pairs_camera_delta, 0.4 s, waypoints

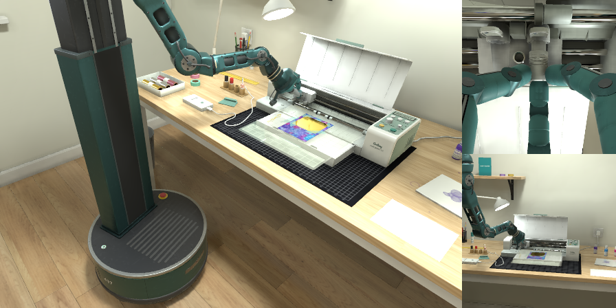R 267 -264 1317, 60 11 79, -41 -81 42, 8, tips 0 -17 152, 13 8 152, -4 3 151. Base. Camera 626, 3 -83 -56

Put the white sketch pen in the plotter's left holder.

position x=+2 y=+5 z=+5 grip=-8 thumb thumb_x=+0 thumb_y=+13 thumb_z=-7 index index_x=-15 index_y=-11 index_z=-10 middle middle_x=+6 middle_y=-3 middle_z=-3 | base forward=+0 left=+0 turn_left=+0.0
